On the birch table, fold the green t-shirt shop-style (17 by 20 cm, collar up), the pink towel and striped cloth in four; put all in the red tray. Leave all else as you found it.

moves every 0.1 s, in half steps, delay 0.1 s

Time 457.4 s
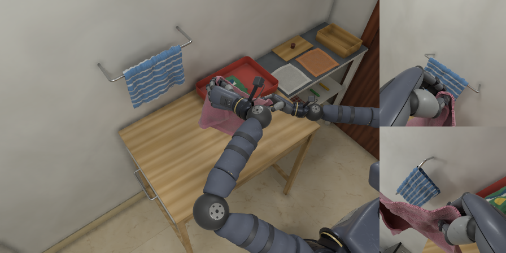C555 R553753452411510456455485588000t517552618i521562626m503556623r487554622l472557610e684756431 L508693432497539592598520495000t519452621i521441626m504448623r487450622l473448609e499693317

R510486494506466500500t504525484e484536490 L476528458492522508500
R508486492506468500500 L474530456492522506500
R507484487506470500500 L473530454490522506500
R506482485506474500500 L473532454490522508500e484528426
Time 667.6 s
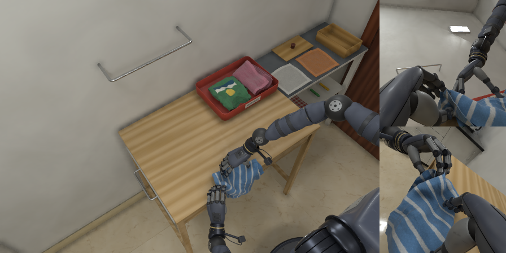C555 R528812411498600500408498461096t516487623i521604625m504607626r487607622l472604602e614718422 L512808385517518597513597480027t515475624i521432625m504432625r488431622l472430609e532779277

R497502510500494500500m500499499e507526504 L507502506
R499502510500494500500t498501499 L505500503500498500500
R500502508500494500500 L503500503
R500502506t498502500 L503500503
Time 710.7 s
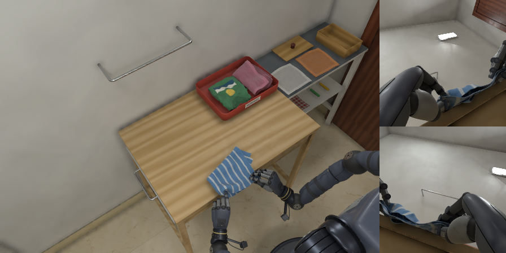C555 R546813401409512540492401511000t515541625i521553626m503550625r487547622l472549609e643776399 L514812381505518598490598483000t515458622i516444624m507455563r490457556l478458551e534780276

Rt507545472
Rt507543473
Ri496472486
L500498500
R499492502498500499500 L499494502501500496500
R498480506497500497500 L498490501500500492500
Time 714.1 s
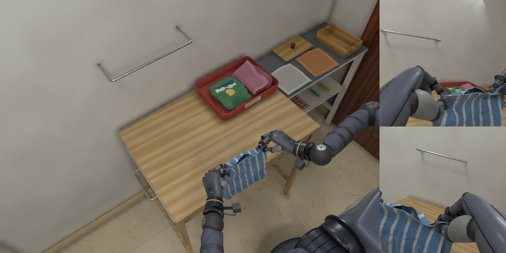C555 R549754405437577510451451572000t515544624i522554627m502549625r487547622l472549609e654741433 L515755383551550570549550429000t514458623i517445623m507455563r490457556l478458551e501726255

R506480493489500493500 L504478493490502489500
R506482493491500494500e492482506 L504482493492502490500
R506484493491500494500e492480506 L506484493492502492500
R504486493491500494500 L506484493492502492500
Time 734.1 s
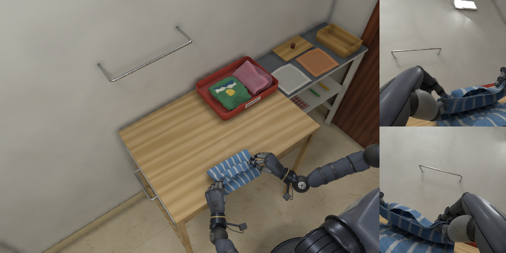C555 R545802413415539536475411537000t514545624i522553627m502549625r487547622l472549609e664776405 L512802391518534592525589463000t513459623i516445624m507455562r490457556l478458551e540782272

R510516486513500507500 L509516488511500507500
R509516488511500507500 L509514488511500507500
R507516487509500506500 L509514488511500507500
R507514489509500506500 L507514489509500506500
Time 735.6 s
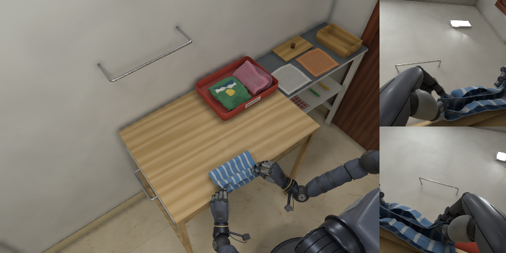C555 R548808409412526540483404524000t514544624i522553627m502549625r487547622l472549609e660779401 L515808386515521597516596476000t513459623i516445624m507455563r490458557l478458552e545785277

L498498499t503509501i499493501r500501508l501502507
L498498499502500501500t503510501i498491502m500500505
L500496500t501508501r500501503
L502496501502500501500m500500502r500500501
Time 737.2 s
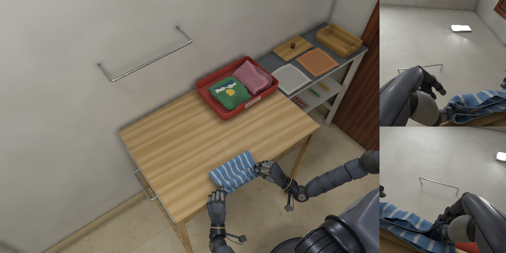C555 R548808409412526540483404524000t514544624i522553627m502549625r487547622l472549609e660779401 L511806384515518597513597480014t515474624i515433626m507456575r490460566l479461559e543784277

L483502487504498501500t500502500i499498500
L483502487503500503500
L485502488503500503500t501502500i500498500
L490502491t500502500
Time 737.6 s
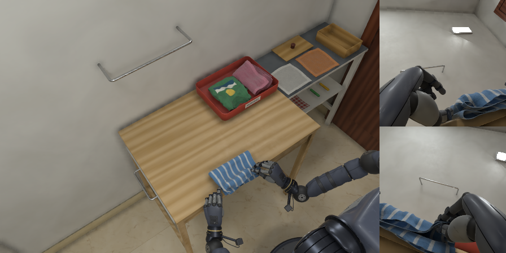C555 R548808409412526540483404524000t514544624i522553626m502549625r487547622l472549609e660779401 L507806381515516598512598482017t515476624i515431626m507456575r490460566l479461559e541784278

L495502495502500501500t500503500i500497500
L497502495
L497504495501500502500t500503500i500497500
L499506498
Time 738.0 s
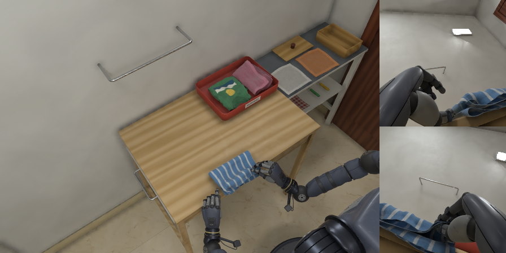C555 R548808409412526540483404524000t514544624i522553626m502549625r487547622l472549609e660779401 L506807380514515598512598483021t515478624i515428626m507456575r490460566l479461559e540784278

L499506498502500501500t500503500i500497500
L501506498502500501500
L501506498t500503500i500497499
L501508498501500502500t500503500
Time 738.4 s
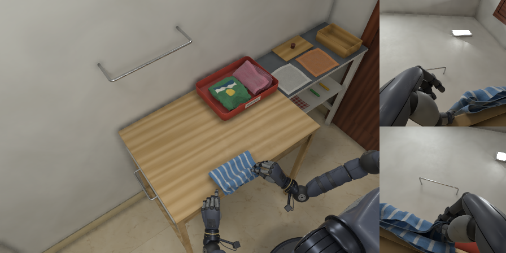C555 R548808409412526540483404524000t514544624i522553626m502549625r487547622l472549609e660779401 L506808380514514598511598485026t515482624i515425626m507456575r490460566l479461559e540784280

L501508496t500503500i500497500
L503508497502500501500t500503500i500497500
L503508497
L502506499
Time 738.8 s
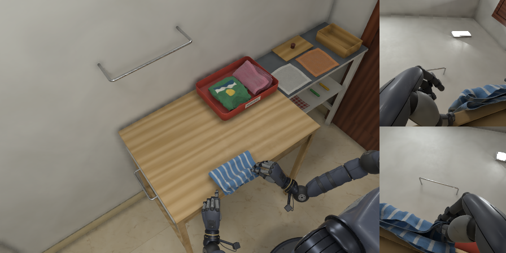C555 R548808409412526540483404524000t514544624i522553626m502549625r487547622l472549609e660779401 L506810379514513598510598486031t515485624i515421625m507456575r490460566l479461559e541784281

hold
hold
hold
L505502503501500502500t501501500i500499500
L512506509505500503500t501502500i500498500
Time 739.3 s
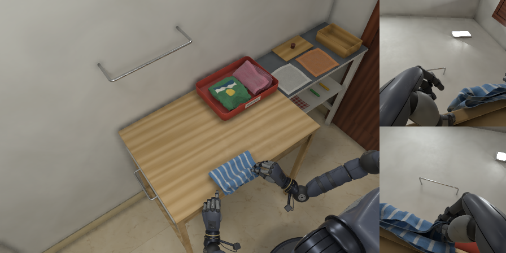C555 R548808409412526540483404524000t514544624i522553626m502549625r487547622l472549609e660779401 L507810379514513598509599486032t515485624i515421625m507456575r490460566l479461559e541785282

L515508512505500503500t500502500
R500500500499500502500 L515506512505500503500
L514504510
L513502512
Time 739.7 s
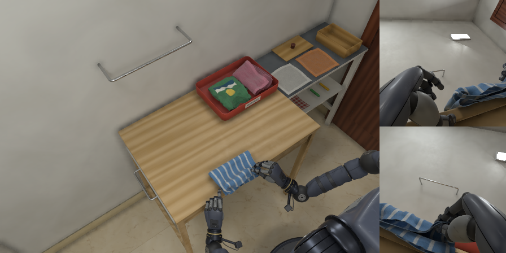C555 R548808409412525540484404524000t514544624i522553626m502549625r487547622l472549609e660779401 L510812381514509599507599490034t515487624i515419625m507456575r490460566l479461559e542786285

L515500512
L517500515
L517500515
L517500515
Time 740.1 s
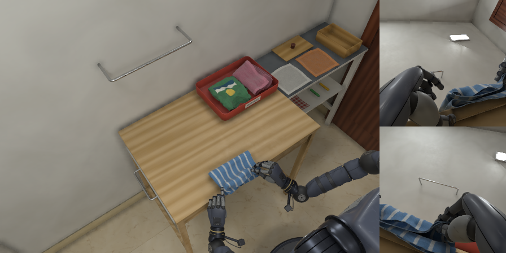C555 R548808409412525540484404524000t514544624i522553626m502549625r487547622l472549609e660779400 L513812384514509599507599490034t515487624i515419625m507456575r490460566l479461559e544786286

L515500512
L514500510
L509498506
L505498503t500499500i500501500
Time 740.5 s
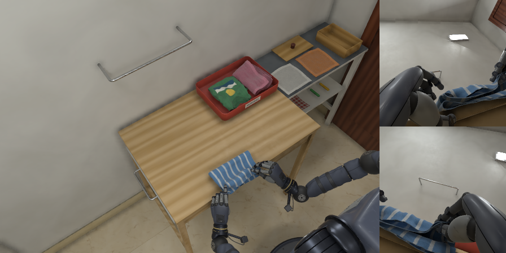C555 R548808409412525540484404524000t514544624i522553626m502549625r487547622l472549609e660779400 L516812386514509599507599490034t515487624i515419625m507456575r490460566l479461559e545787287

Lt500494500i500506500m500500499r500500499
L502498501t500496500i500504500r500500501
L502496501t501491499i501509499r500500499
Lt501478496i502521496m500500497r500500497l500500498
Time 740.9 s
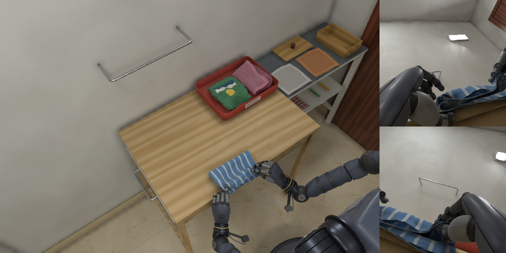C555 R548808409412525540484404524000t514544624i522553626m502549625r487547622l472549609e660779400 L516811387514509599507599490028t515483624i515424625m507456574r490460566l479461559e545787286

Lt502470492i503529492r500500497l501500497
Lt499504501i499495501m500500501r500500501l500500501
L500498500i498484504l500500502
Lt499519504i498480505
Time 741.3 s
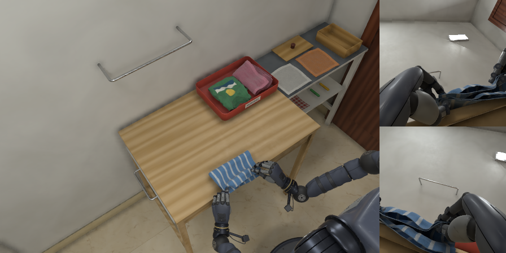C555 R548808409412525540484404524000t514544624i522553626m502549625r487547622l472549609e660779400 L516811387514509599507599490006t516468622i516438623m507456573r490460564l479461558e545787286

Li499493501
L502500501i500499500
Lt499500500
Lt500499500i500501500
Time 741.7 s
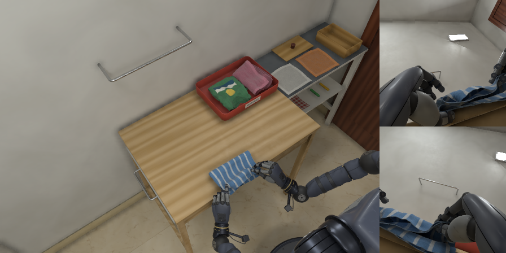C555 R548808409412525540484404524000t514544624i522553626m502549625r487547622l472549609e660779400 L516811387514509599507599490026t515482625i515426625m507456574r490460566l478461559e546787286

Lt500496500i500503500
Lt501490499i501508499m500500499
Lt500497500i500503500m499500500
Lt501489498i501511498m500500499r500500499l501500499
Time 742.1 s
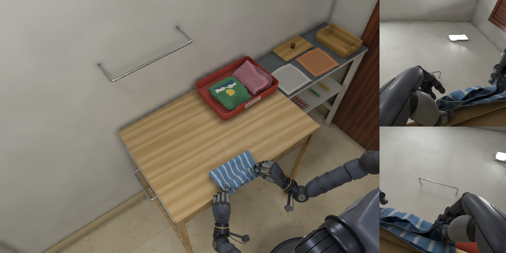C555 R548808409412525540484404524000t514544624i522553626m502549625r487547622l472549609e660779400 L516811387514509599507599490016t515475624i515431625m507456573r490460566l478461559e546787286

Lt500501500i500499500m500500501r500500501l501500500
Lt500495499i500505499m500501500r500500499
L500502500t500490498i501510498m500500497r500500497l500500498
Lt499500501i499500501m500500501r500500501l500500501
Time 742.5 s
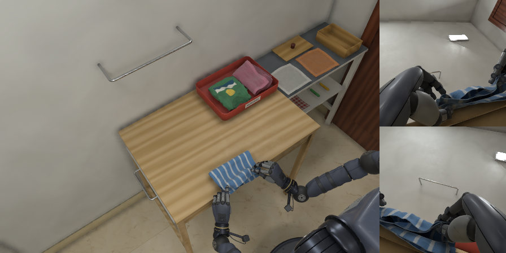C555 R548808409412525540484404524000t514544624i522553626m502549625r487547622l472549609e660779400 L516811387514509599507599490007t516470623i516437624m506457573r490460565l479461559e546787286

Lt500493499i501506499m500499500r500500501l499500500
Lt501488497i502510497m500500497r500499498l500500498
Lt501486496i502514496m500500497r500500497l501500497
L501502498t502486495i502513495m500500497r500500497l501499497
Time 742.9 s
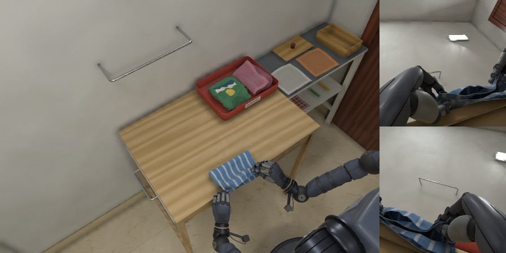C555 R548808409412525540484404524000t514544624i522553626m502549625r487547622l472549609e660779400 L516811387514509599507599490000t516461622i517445623m507456570r490459563l479461557e546787286

Lt501485495i502514495m500500497r500500497l501499498
L500502500t502481493i503517493l500500498
L500502500t502477490i503521490m500500497r500500497l500500498
L500502500t503471485i503528485m500500497r500500497l500500498
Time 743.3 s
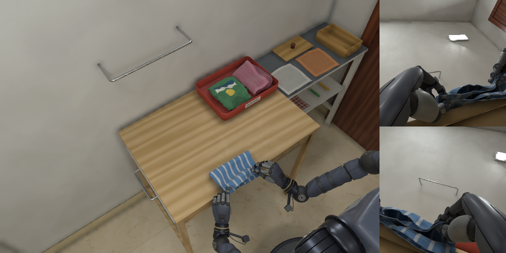C555 R548808409412525540484404524000t514544624i522553626m502549625r487547622l472549609e660779400 L516812387514509599507599490000t515460622i520446623m507456567r490459560l479460554e546787286

L500504500t504468483i501529483m500500497l500499498
Lt506465480i504532479m500500497r500499498l500499498
L500502500t507464479i506533478m500499498r500499498
L501502498t508464479i507534478l500499499
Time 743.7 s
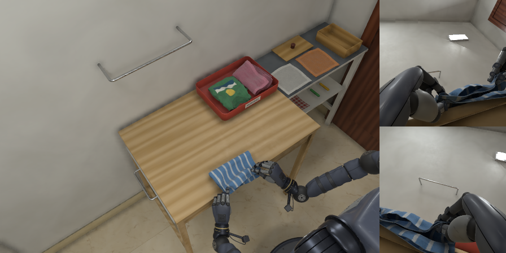C555 R548808409412525540484404524000t514544624i522553626m502549625r487547622l472549609e660779400 L516812387514509599507599490000t513460622i517446623m507456564r490459557l478459552e545787287

L502504499t508463479m500499499r499499499l500499499
Li507535478
Lt508463478r499499499
Lr500499499
hold
Li507536477
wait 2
Rt507538477i496474487m503489494r500501500 Lt508462478
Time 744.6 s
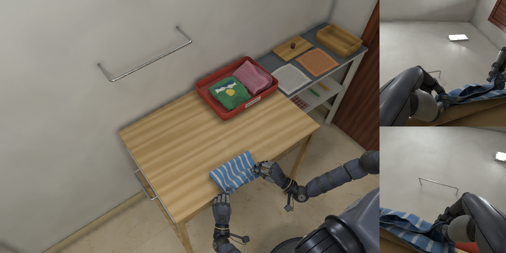C555 R548808409412525540484404524000t514544624i522553626m502549625r487547622l472549609e660779400 L517813386514509599507599490000t512459622i517446624m507455563r490457556l478458551e546787287

R500500500502500501500t504523489i498484493m503494496r500503500l500503500
Rt501498498i499501498m501506499r500508500l500510500 Li507535477
R500498500502500501500t500496500i498501499m500503500r500507500l500505500 Lt512470485i505527484
Rt499486500i495511499m500511499r500513501l500509500 L498500499t515481492i503514492
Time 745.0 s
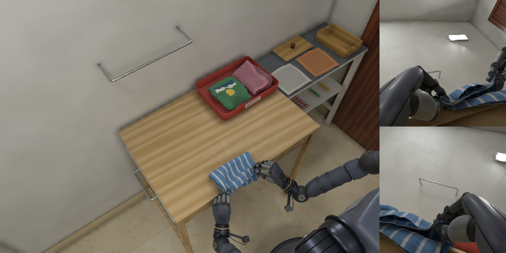C555 R548808408412525540484404523000t515543624i524555626m504553625r487552622l472555609e660779400 L517813387514509599507599490000t503448617i520463617m507455562r490457556l478458551e546787287

R501498502501500502500t499492500i497504499m501506500r500505500l500504500 Lt515481491i502512493
R502498501501500502500t500488500i498509499m500510500r500509500l500507500 Lt516478489i503514491
R501496498502500501500t500496500i500503500m500504500r500504499l500506500 Lt516477488i503515489
R501496498502500501500t500495500i501505500m500505500r500507500l500508500 Lt516477487i504516488
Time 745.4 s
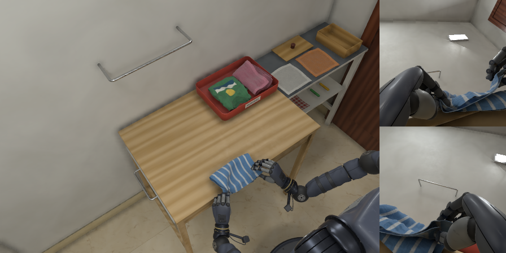C555 R548807409412523541485404522017t515530624i520562625m504563625r487561622l472562609e660779401 L517813386514509599507599490000t503447617i520463618m507454563r490457556l478458551e546787287

R502496501i501504500m500503500 Lt517476487i504516488
R501498502502500501500t500498500i501503500 Lt517476486i504516488
R503498503l500502500 Lt517475486
R509500506502500501500m500501500r500501500 Lt517475485i504517487
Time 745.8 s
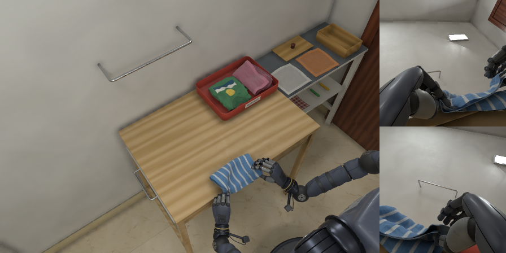C555 R548807409412522541485403521024t515527624i521567625m504566625r487567622l472569609e660779401 L517813386514509599507599490000t503447617i520464617m507454563r490457556l478458551e546787287

R514500510t500499500
R519500513501500502500
R521500514i500501500r500501500
R521500516
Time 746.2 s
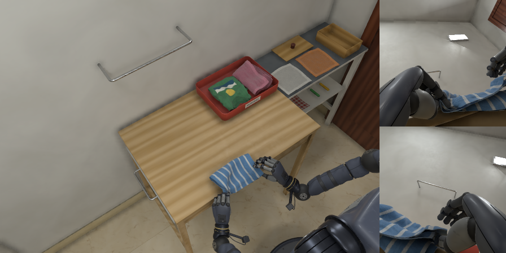C555 R552807411411521541486403520025t515527624i521567625m504567625r487568622l472570609e663778402 L517813386514509599507599490000t503447617i520465616m507454563r490457556l478458551e545787287

R521500516502500501500t500499500m500501500l500501500
R523500514
R525502515501500502500i500501500m500501500r500501500
R525502517501498502500
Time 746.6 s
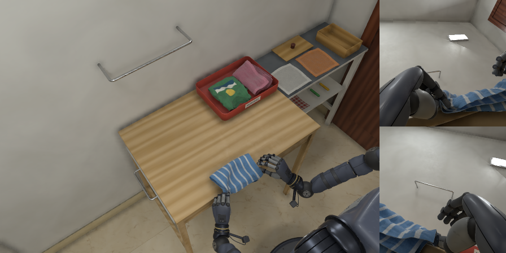C555 R557807415411520542487403519027t515526624i521568625m504568625r487568622l472570609e667777404 L517813386514509599507599490000t503447617i520465616m507454563r490457556l478458551e545787287

R523502516t500499500i500501500m500501500r500501500l500501500
R521502514503498503500
R518504509t500498500i500502500m500502500r500502500l500502500
R513504505
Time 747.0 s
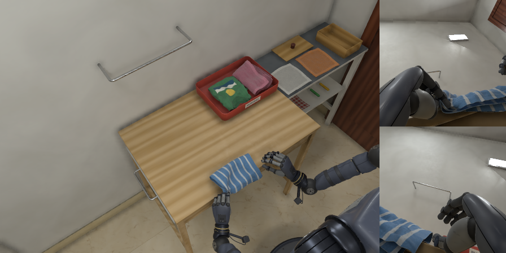C555 R561807417410518540488402517028t514525624i521569625m504569625r487569622l472571609e669776406 L517813386514509599507599490000t503447617i520465616m507454563r490457556l478458551e545787287

R508504502502500501500t501497500i500502500m500502500r500502500l500502500
R506504500503498503500
R504506499t500497500i500502500m500502500r500502500l500503500
R504508499m500502500
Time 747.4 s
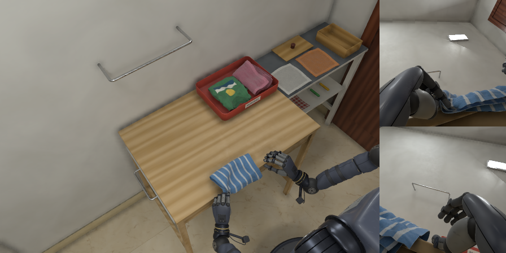C555 R563808417410516540489402516034t515522624i521571625m504571625r487571622l472573609e669776405 L517813386514509599507599490000t503446617i520465616m507454563r490457556l478458551e546787287

R505508497502500501500t500497500i500503500m500503500r500503500l500503500
R504510499503500503500
R504510499503500503500t500497500i500504500m500504500r500504500l500503500
R502512499503498503500
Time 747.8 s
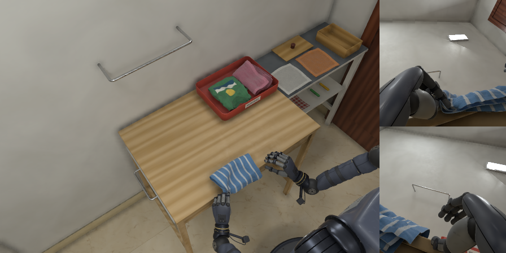C555 R564810417410514540491401514039t515520624i521574625m504574625r487575622l472576609e668777404 L517813386514509599507599490000t503446617i520465616m507454563r490457556l478458551e546787287

R502512499t500496500i500504500m500504500r500504500l500504500
R502514499502500501500
R502512499504500501500
R501508498
